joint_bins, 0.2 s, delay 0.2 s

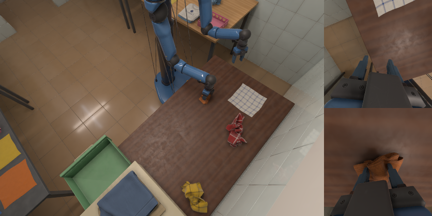R joints -8 9 86 0 -95 -3, 489 -158 22, 0 0 -100, 19 -98 0, 54. L joints 2 7 108 6 -106 -31, 494 212 127, 14 -9 -99, -51 -86 0, 56. Torso joints 720. Base. Camera 766 -811 1232, -35 25 -90, 71 70 -8

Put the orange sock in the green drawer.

128 128 128 128 128 128 122 128 128 128 128 128 128 151 128 128 128 128
